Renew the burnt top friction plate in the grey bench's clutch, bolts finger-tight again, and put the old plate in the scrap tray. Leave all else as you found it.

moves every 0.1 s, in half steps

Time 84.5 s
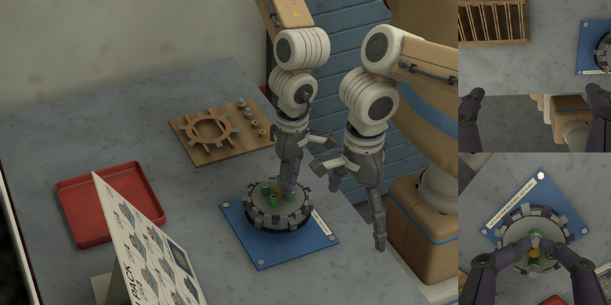C539 R522750527500600500474500403007t500489645i500512646e514658575 L545718474500600500461500592126t500575646i500426647e586634440

R502496504500382500500
R502498504500384500500i500476488
R502498504500382500500e514476491
R502498504500384500500
R502498504500382500500
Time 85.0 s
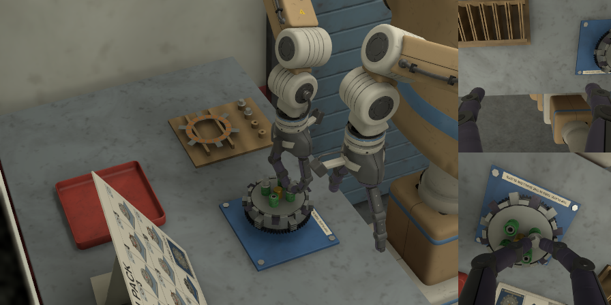C539 R522750527500600499568499427007t500489645i500512647e516651574 L545718473500600500461500592126t500575646i500426647e586634440

R502496506500382502500
R502496506500380502500e520476489
R502496506500384502500
R502496506500382500500
R500498506500382500500
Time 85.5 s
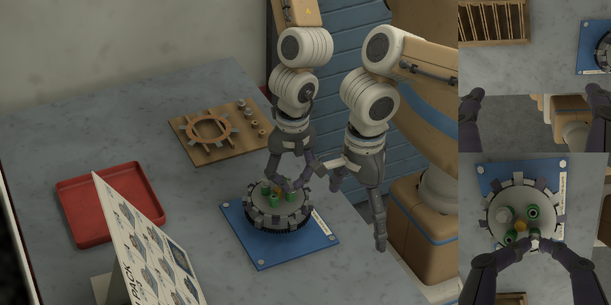C539 R523750526500600499596500529007t500489645i500512646e521646572 L545718473500600500461500592126t500575646i500426647e586634440

R500496506500380502500e510492492
R500496506500382502500e500502498
R500498506500386500500
R498496506498382500500e500500500
R498496506498384502500e496504502
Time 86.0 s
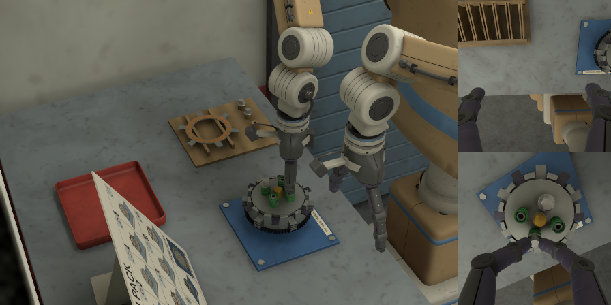C539 R523750527501600500503500600007t500488646i500512646e522644571 L545718473500600500461500592126t500575646i500426647e586634440

R498498504498384502500e498504500
R498496504500382500500e498504500
R498496504500382500500e498504500
R498496502498380500500t500512495i500483492e500500500
R500496502498384500500t500504499i500494498e498502500
